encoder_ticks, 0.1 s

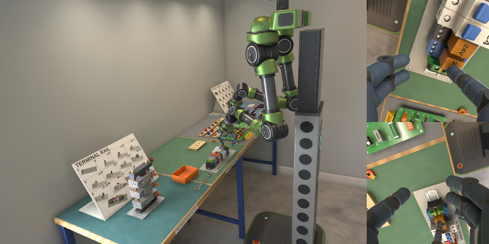R joints -30 -18 134 -28 -86 -140, 357 -117 183, 0 0 -100, -97 26 0, 45, tips 0 -31 146, 12 31 147, -12 30 147. L joints -39 -20 118 -28 -69 -119, 351 41 87, 3 -17 -98, 97 26 -1, 47, tips 0 33 146, 12 -31 147, -12 -31 146. Torso joints 737. Base. Camera -264 1555 779, 50 -81 -31, -86 -49 -10
1702,1841,3573,1735,1070,455,45,0,-31,146,12,31,147,-12,30,147,1602,1824,3396,1732,1261,696,47,0,33,146,12,-31,147,-12,-31,146,737,0,0,2048

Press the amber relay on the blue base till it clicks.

1703,1843,3573,1736,1068,453,45,0,-32,145,12,31,147,-12,29,146,1616,1833,3383,1757,1253,677,52,0,38,148,12,-31,147,-12,-30,147,736,0,0,2048
